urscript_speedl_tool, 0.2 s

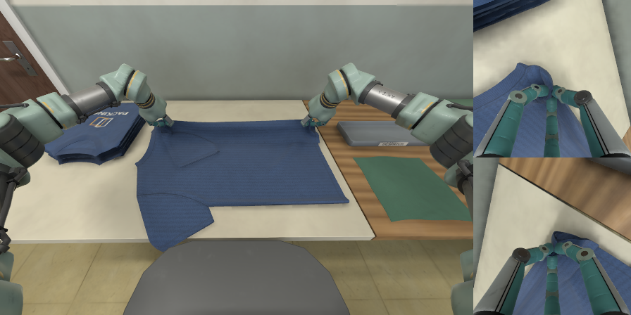R 289 408 605, 0 86 51, -1 51 -86, 4, tips 0 -5 146, 7 7 146, -12 7 144. L -284 409 607, 1 86 51, 0 -51 86, 4, tips 0 5 146, 8 -9 147, -10 -7 142. Base. Head 0 45. Camera 1285, 0 71 70, 100 0 0

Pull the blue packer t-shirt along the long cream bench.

speedl(in_tool([0.001, -0.060, 0.096, 0.10, 0.00, 0.01]), a=5) # right
rq_move(214) # right
set_thumb([0.000, 0.000, 0.000]) # right
set_index([0.000, 0.000, 0.000]) # right
set_middle([0.000, 0.000, 0.000]) # right
speedl(in_tool([0.001, 0.058, 0.096, -0.10, 0.03, 0.02]), a=5) # left
rq_move(219) # left
set_thumb([0.000, 0.000, 0.000]) # left
set_index([0.000, 0.000, 0.000]) # left
set_middle([0.000, 0.000, 0.000]) # left
set_base([0.000, 0.000, 0.00])
set_head([0.00, 0.00])
